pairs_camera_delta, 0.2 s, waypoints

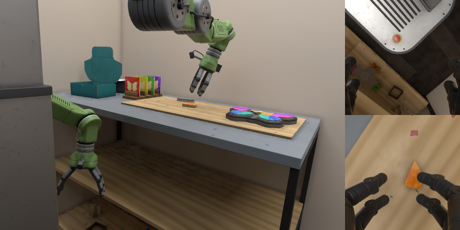R 100 -104 985, -41 89 21, 2 -22 97, 42, tips 18 -29 147, 18 29 147, -18 29 147, -18 -29 146. L -332 274 854, -13 99 10, -97 -11 -19, 126, tips 18 74 147, 18 -74 147, -18 -74 147, -18 74 147. Base. Camera 1058, 5 -97 -22

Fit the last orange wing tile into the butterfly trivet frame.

R: position x=-21 y=+8 z=+27 rotation rx=-0.9 ry=+14.7 rz=+2.8 grip=+1 thumb thumb_x=+0 thumb_y=+0 thumb_z=+0 index index_x=+0 index_y=+0 index_z=+0 middle middle_x=+0 middle_y=+0 middle_z=+0 ring ring_x=+0 ring_y=+0 ring_z=+0 | L: position x=+0 y=+0 z=+0 thumb thumb_x=+0 thumb_y=+0 thumb_z=+0 index index_x=+0 index_y=+0 index_z=+0 middle middle_x=+0 middle_y=+0 middle_z=+0 ring ring_x=+0 ring_y=+0 ring_z=+0 | base forward=+0 left=+0 turn_left=+0.0
